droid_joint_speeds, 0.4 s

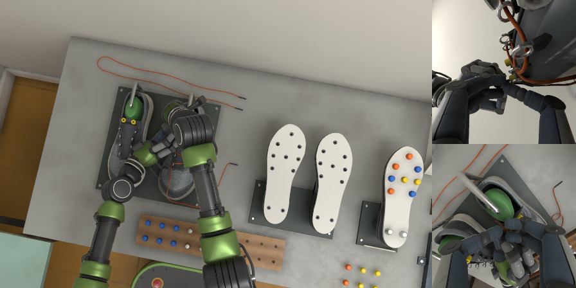R joints -24 41 52 21 -58 148, 692 91 140, 0 1 -100, -62 -78 0, 3, tips 0 -11 130, 12 10 131, -12 9 130. L joints 0 6 71 62 -20 -104, 680 94 139, 73 -66 20, 50 31 -81, 0, tips 0 7 128, 12 -6 130, -12 -7 129. Torso joints 674. Base. Camera 489 -66 1452, 13 4 -99, 19 -98 -1

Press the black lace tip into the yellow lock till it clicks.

[0.00, 0.00, -0.01, 0.00, 0.00, 0.00, 0.92, 0.000, 0.000, 0.000, 0.000, 0.000, 0.000, 0.000, 0.003, 0.000, 0.00, 0.00, -0.01, 0.00, 0.00, 0.00, 0.94, 0.000, 0.004, 0.004, 0.000, -0.008, -0.002, 0.000, -0.004, 0.001, 0.000, 0.000, 0.000, 0.000]
